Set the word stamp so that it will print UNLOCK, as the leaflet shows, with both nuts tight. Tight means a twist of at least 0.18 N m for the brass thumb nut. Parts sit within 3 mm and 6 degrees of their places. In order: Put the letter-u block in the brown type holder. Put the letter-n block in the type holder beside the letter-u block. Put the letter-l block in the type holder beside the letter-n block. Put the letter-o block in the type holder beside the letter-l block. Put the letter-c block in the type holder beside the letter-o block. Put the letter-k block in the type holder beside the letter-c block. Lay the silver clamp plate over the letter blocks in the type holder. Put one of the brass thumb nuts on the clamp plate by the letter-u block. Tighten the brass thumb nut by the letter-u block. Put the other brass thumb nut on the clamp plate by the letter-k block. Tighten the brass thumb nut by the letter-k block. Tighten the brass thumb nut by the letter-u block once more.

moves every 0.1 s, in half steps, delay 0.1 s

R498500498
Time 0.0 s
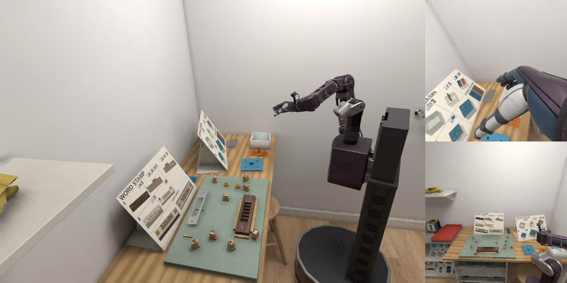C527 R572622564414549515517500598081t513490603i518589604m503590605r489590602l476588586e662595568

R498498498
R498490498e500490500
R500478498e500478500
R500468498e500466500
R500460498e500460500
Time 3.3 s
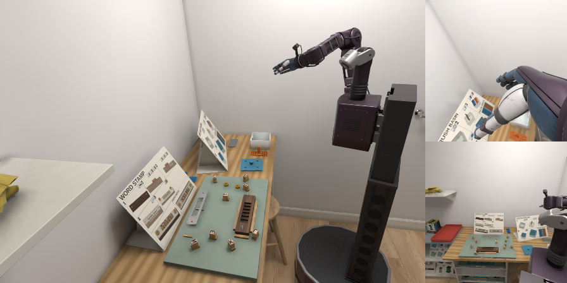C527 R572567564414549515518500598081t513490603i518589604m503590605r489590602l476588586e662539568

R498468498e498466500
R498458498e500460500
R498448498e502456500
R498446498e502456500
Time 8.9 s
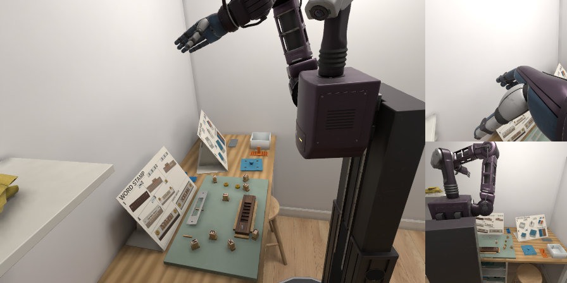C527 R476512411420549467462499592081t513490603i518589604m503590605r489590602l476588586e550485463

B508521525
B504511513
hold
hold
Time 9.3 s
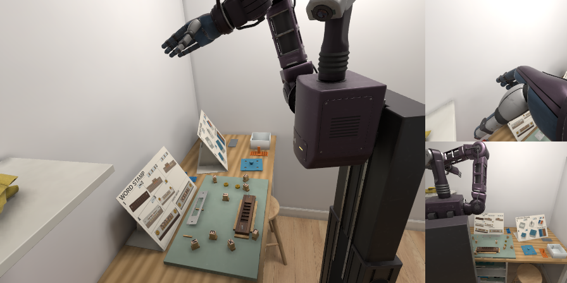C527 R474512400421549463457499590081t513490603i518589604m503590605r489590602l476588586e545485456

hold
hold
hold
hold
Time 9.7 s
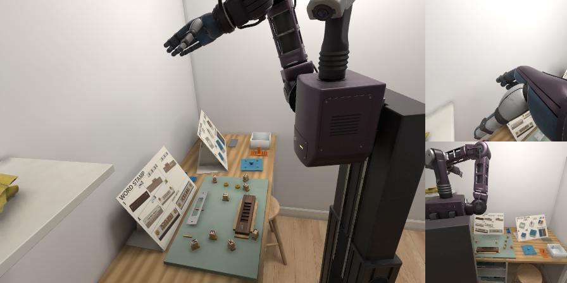C527 R474512401421549463457500590081t513490603i518589604m503590605r489590602l476588586e545485456

hold
hold
hold
E491502
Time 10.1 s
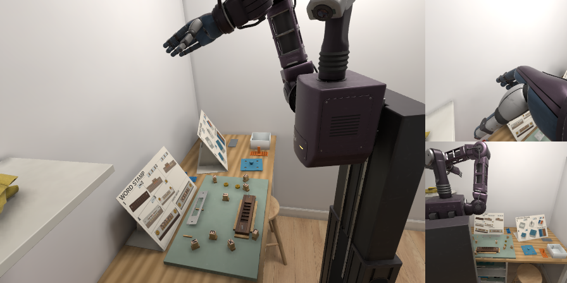C527 R474512401421549463457500590081t513490603i518589604m503590605r489590602l476588586e545485456

E471507
E441515
E409523
E380530
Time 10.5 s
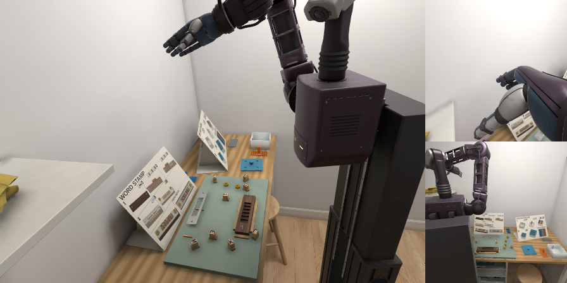C527 R474512401421549463457500590081t513490603i518589604m503590605r489590602l476588586e545485456

E357536
E343539
E337541
E340540
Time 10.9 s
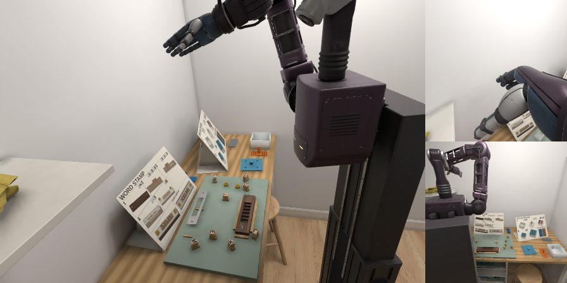C527 R474512401421549463457500590081t513490603i518589604m503590605r489590602l476588586e545485456

E352537
E373532
E402525
E435516
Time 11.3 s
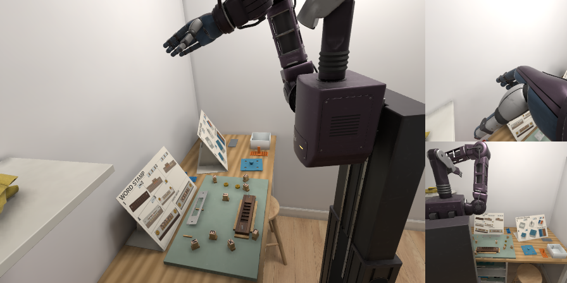C527 R474512401421549463457500590081t513490603i518589604m503590605r489590602l476588586e545485456

hold
hold
hold
hold
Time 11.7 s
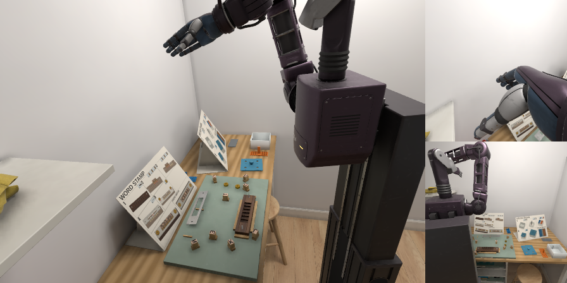C527 R474512401421549463457500590081t513490603i518589604m503590605r489590602l476588586e545485456

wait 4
Ri501500500r500491501l500498501
Rm501500500r500464495l502480506
Ri502500500m502500500r502446473l505455497
Rr502455456l506448474
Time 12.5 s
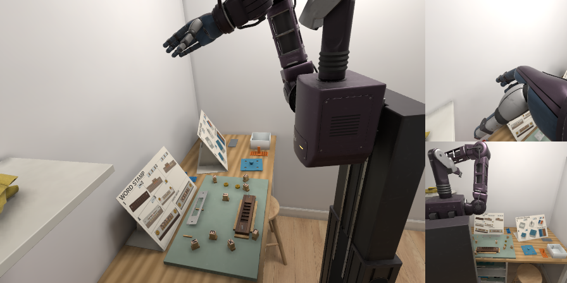C527 R474512401421549463457500590081t513490603i519589604m504590605r489555597l478568591e545485456

Rl504465460
hold
Rl500499486
Rr500500498l501500498
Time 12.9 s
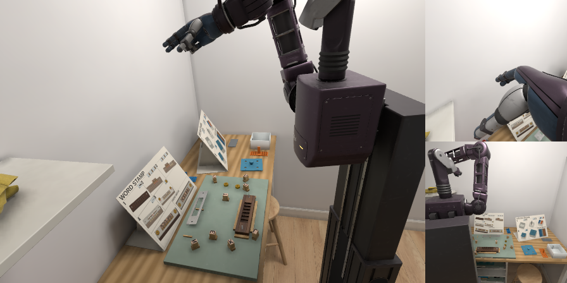C527 R474512401421549463457500590081t513489603i520589604m505590605r491533559l482532552e545485456

Rr500500498l500500498
R499506496500500497500
R496514496496500493500r500500498
R493522495495498488500
R492530497494498484500
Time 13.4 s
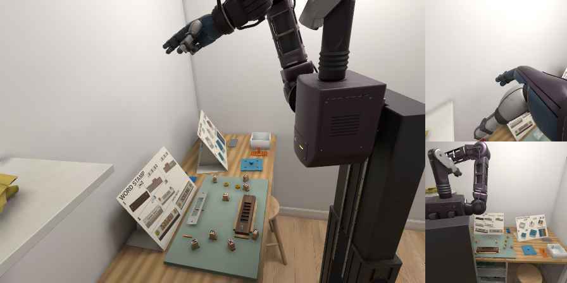C527 R474514401423551462457503590081t513489603i520589604m505590605r491533557l482532551e543486457

R492540497491496478500r500500499
R492548494487496474500e458518519
R492556494486496470500e449524522
R490564492483496464500r500501499e447528521
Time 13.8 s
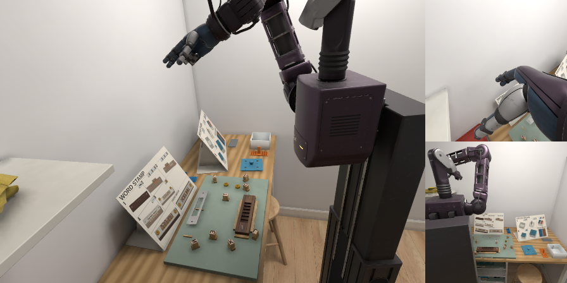C527 R473523400432559456457516589081t513489603i520589604m505590605r491533556l482532550e535489460

R495570491482496459500e445534523
R499574490479496457500e441540527
R505578490475496452500e438546530
R509580489474496448500e438554532
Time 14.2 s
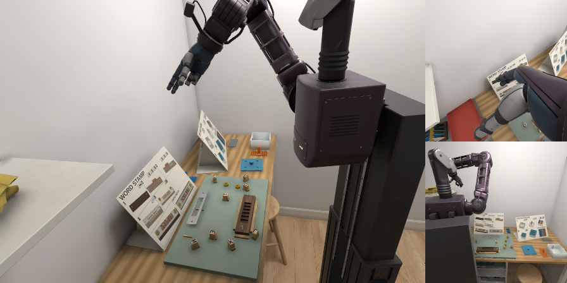C527 R472538399453569446462540584081t513489603i520589604m505590605r491534555l482532550e524497465

R513580488473496446500e436562534
R518580487469498442500e436572534
R523576487466500439500e439580537
R526572487465500437500e446588538
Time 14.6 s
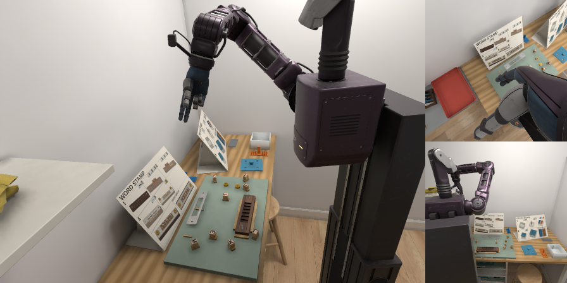C527 R476555396481569430483568571081t513489603i520589604m505590605r491534555l482532550e511511472

R529566490463502436500e451596539
R530560492462504432500e457606542
R530554494460508429500e465612542
R527548497458510430500e477614540
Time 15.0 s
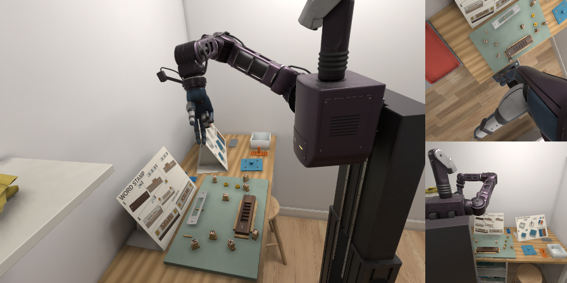C527 R483567394508550414521584551081t513489603i520589604m505590605r491534555l482532550e502532481

R523544501457514429500e489618542
R515540508457518429500e502622544
R508536515457522429500e513622545
R500536524458526430500e530616545
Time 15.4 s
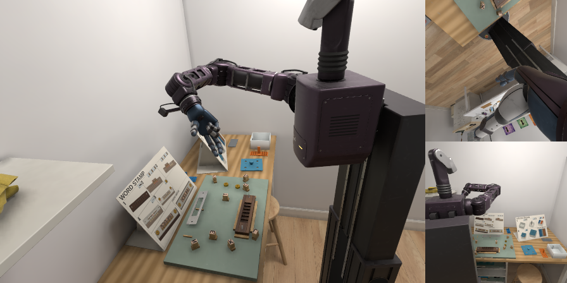C527 R486575395514515402566573520081t513489603i520589604m505590605r491534555l482532550e502556489

R494540532460528429500e542612543
R487544539461532430500e553608541
R481550547464536430500e563596540
R479558557468540432500e573584539
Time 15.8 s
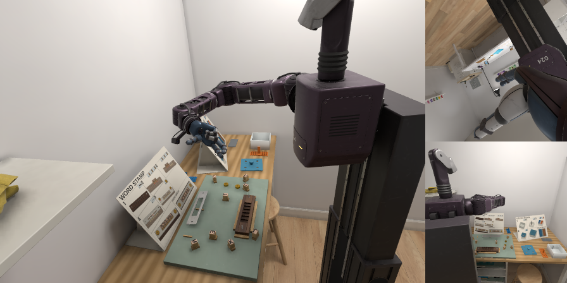C527 R483582402492484402594532487081t513489603i520589604m505590605r491534555l482532550e512577498

R478568566469542433500e582574539
R479576575473544435500e586562535
R483584583478546437500e590548534
R491592589483548437500e592534533
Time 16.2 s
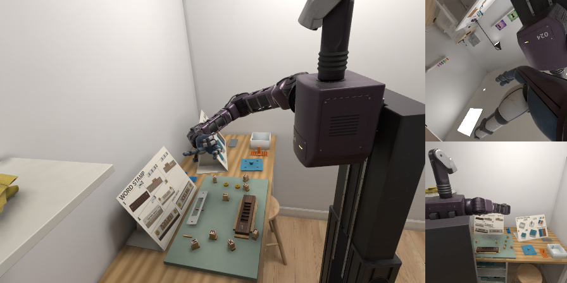C527 R477596418453478414588481457081t513489603i520589604m505590605r491534555l482532550e529590505

R500600595487548439500e591522531
R509602600490548441500e588512528
R519602604496546445500e584500527
R529604606498546445500e579490525
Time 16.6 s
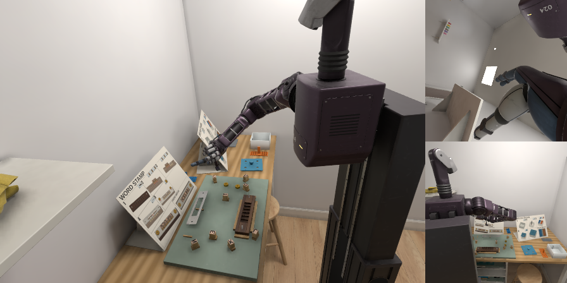C527 R477617439422498437553445435081t513489603i520589604m505590605r491534555l482532550e547593511

R539600608501544448500e570480523
R547596606504542451500e561474520
R554590605508540452500e554468518
R560580602511536455500e547466516
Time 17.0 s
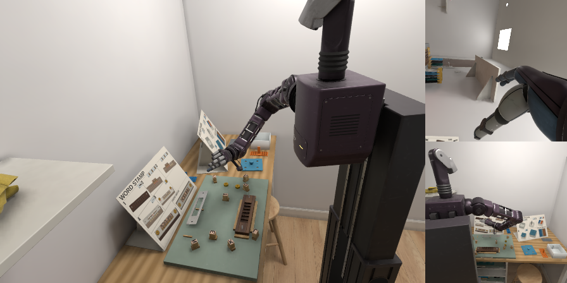C527 R485639462412530463509434425081t513489603i520589604m505590605r491534555l482532550e560588515

R563570596512534457500e539460516
R565564592513532461500e531462513
R567556588515528462500e521462511
R564548582514526465500e514466509
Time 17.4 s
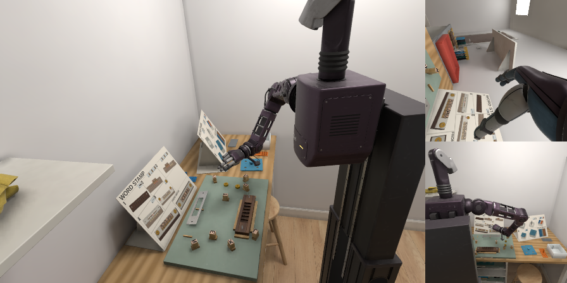C527 R498654484419558487472444422081t513489603i520589604m505590605r491534555l482532550e567580518

R563540578513524467500e508464509
R560534569513522469500e507468507
R558528564513518472500
R554522556513516475500
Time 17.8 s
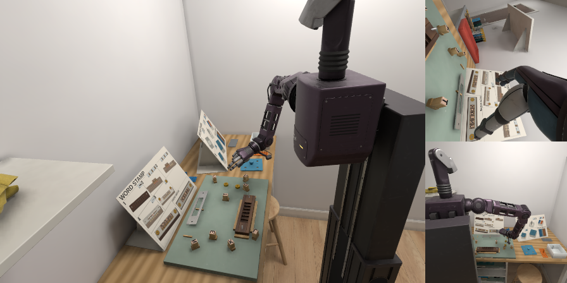C527 R512663500434575505448460425081t513489603i520589604m505590605r491534555l482532550e568573519

R547516552512514478500
R542514543511512479500
R536512537511510482500
R531510531509508486500
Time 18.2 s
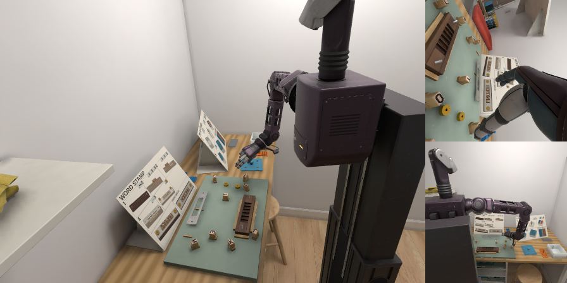C527 R522667511447583516436474427081t513489603i520589604m505590605r491534555l482532550e567569520

R526506525508506488500
R520504519506506489500
R515502513505504493500
R510502508502502496500
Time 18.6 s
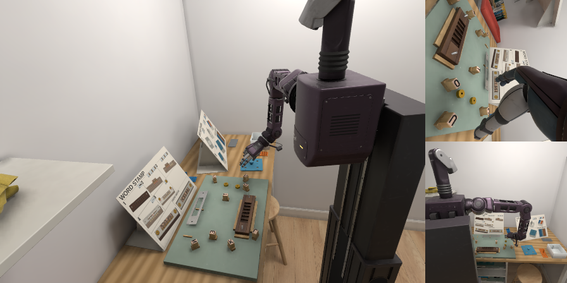C527 R528668517455587523431483429081t513489603i520589604m505590605r491534555l482532550e566567520

hold
R500500500501502499500
hold
hold
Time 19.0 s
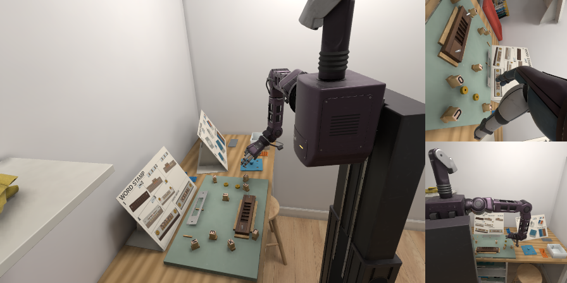C527 R529668518457587524430485430081t513489603i520589604m505590605r491534555l482532550e566567520

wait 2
R499498496
hold
R499498496
R499498496
hold
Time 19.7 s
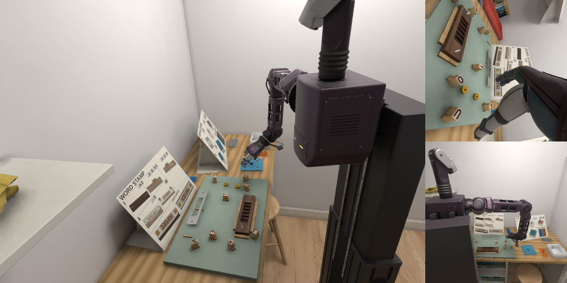C527 R528668517457587524430485430081t513489603i520589604m505590605r491534555l482532550e566567520

hold
R499500499t500505501i500493501m500494500
R499502499t500512501i500485501m500488500
R500506497t500511501m500488500
R500508497t500513500i500489500m500488500
R499508499t500512500i500489500m500488500
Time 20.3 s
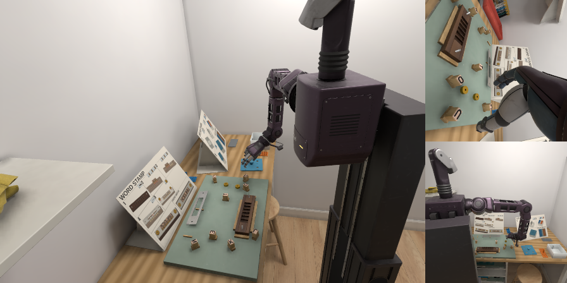C527 R529669517457587524430485430064t513500605i520575605m505578605r491534555l482532550e567568520

R499508499t500512500i500495500m500489500
R499508496t500506500i500495500m500495500
R499506496t500499500i500499500
R499506499t500508499i500494499m500496499r500500499l501501499
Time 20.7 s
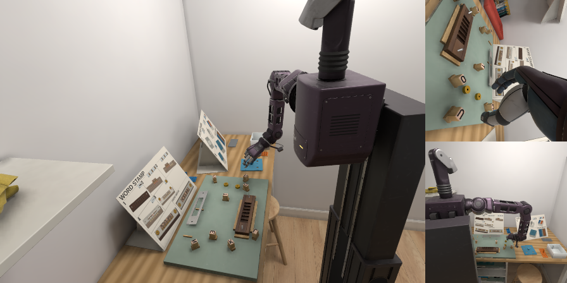C527 R529671517457587524430485430043t513512605i520567605m505567605r491534555l482532550e568570520

R499508499t500502500i500498500m500498500r500499500l501500500
R499508499t501512499i500494500m500493499r500500499l500500499
R500508497500498500500t500498500i500502500m500500501r500500501l500500501
R500508497m500501500l500501500
